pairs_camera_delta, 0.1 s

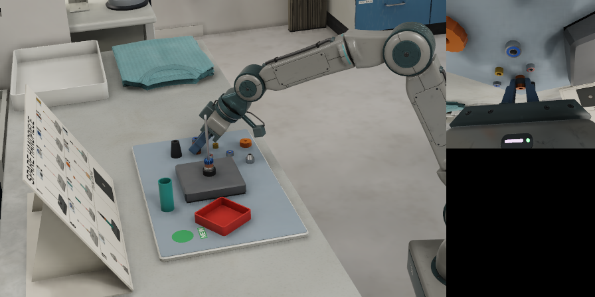R -64 -6 1784, -58 63 52, -26 46 -85, 19. Base. Camera 852, -5 -88 -47

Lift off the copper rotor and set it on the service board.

position x=+0 y=+1 z=+0 rotation rx=-0.1 ry=+0.1 rz=-0.1 grip=-19 | base forward=+0 left=+0 turn_left=+0.0
